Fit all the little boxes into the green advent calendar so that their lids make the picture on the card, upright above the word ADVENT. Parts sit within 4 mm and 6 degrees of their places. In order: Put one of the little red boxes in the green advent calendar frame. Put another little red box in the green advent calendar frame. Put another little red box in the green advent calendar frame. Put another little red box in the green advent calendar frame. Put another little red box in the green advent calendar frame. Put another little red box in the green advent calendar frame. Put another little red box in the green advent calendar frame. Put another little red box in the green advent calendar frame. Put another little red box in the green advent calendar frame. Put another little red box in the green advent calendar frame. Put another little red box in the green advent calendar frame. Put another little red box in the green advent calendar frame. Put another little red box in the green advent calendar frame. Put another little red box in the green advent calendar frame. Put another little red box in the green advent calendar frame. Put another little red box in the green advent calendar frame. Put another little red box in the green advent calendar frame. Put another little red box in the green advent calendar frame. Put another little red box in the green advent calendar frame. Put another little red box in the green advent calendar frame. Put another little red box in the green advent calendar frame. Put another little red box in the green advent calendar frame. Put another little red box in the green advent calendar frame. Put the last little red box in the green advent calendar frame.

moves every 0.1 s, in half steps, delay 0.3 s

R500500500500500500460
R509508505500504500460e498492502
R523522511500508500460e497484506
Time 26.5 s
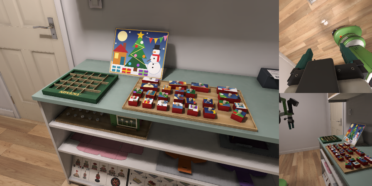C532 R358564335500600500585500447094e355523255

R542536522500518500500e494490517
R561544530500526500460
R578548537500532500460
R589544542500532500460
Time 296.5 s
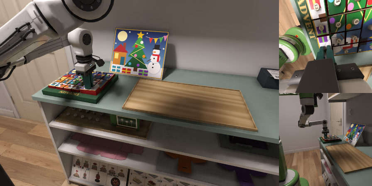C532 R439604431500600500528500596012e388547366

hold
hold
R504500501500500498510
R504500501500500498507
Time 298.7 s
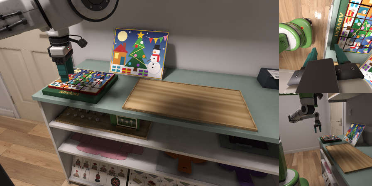C532 R425578408500600500494500600065e384525337

hold
hold
hold
hold
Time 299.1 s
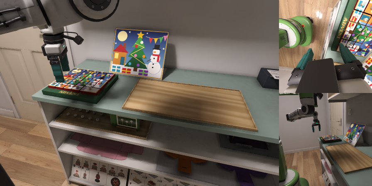C532 R424576405500600500486500599094e385522332

hold
hold
hold
hold
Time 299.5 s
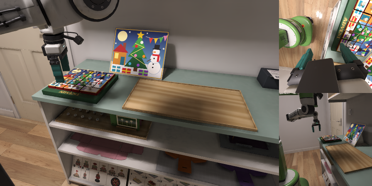C532 R424576405500600500486500599094e385522333

R500500500
hold
hold
hold
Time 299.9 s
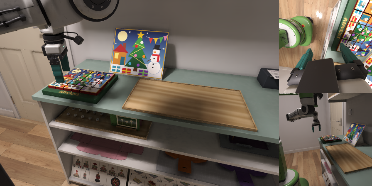C532 R424576406500600500486500599094e385522333

done
